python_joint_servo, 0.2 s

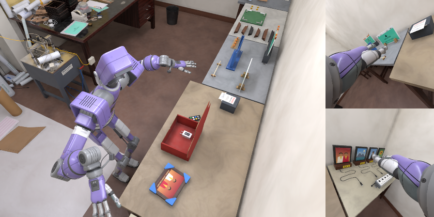R joints 22 68 47 121 40 -102 59, 398 -545 323, 37 -10 -92, 45 -85 28, 39, tips 69 87 87, 33 137 104, 6 147 110, -22 139 104. L joints -10 44 53 130 27 -73 35, 345 555 143, 21 27 -94, -73 -60 -34, 49, tips 69 -88 87, 34 -146 93, 6 -157 97, -23 -148 93. Torso joints 439. Base. Camera 695 -705 1269, -25 59 -77, 92 39 1
right.servo_j([0.391, 1.186, 0.813, 2.116, 0.696, -1.789, 1.023])
right.gripper.move(0.039)
right.move_thumb(0.069, 0.087, 0.087)
right.move_index(0.033, 0.137, 0.104)
right.move_middle(0.006, 0.147, 0.110)
right.move_ring(-0.022, 0.139, 0.104)
left.servo_j([-0.178, 0.767, 0.917, 2.268, 0.466, -1.279, 0.615])
left.gripper.move(0.049)
left.move_thumb(0.069, -0.088, 0.087)
left.move_index(0.034, -0.146, 0.093)
left.move_middle(0.006, -0.157, 0.097)
left.move_ring(-0.023, -0.148, 0.093)
torso.move(0.439)
base.move(0.000, 0.000, 0.000)

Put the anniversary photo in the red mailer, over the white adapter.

right.servo_j([0.389, 1.187, 0.810, 2.110, 0.694, -1.785, 1.021])
right.move_thumb(0.069, 0.087, 0.086)
right.move_index(0.033, 0.140, 0.100)
right.move_middle(0.006, 0.150, 0.105)
right.move_ring(-0.022, 0.138, 0.104)
left.servo_j([-0.178, 0.767, 0.916, 2.272, 0.464, -1.281, 0.618])
base.move(-0.004, 0.009, -0.036)
